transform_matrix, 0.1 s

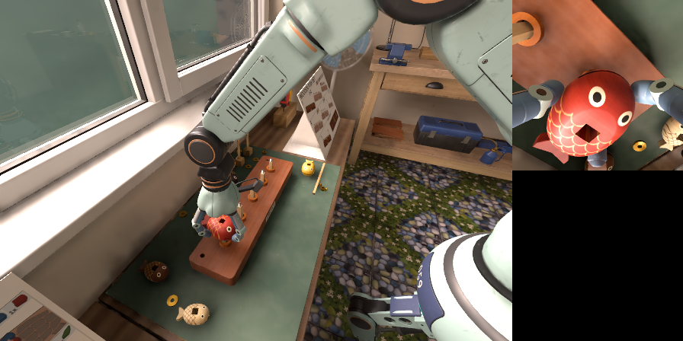R 512 67 120, 0 0 -100, -22 98 0, 62, tips 0 -39 147, 33 19 146, -34 19 146. Base. Camera 291 363 592, 32 -71 -63, -92 -40 -1
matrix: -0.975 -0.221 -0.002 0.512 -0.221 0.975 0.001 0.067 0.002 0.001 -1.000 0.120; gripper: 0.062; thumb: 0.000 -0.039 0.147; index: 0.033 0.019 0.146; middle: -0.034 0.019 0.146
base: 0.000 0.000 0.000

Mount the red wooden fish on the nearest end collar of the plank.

matrix: -0.975 -0.221 -0.001 0.512 -0.221 0.975 0.000 0.067 0.001 0.000 -1.000 0.103; gripper: 0.048; thumb: 0.000 -0.028 0.144; index: 0.023 0.010 0.142; middle: -0.023 0.010 0.142
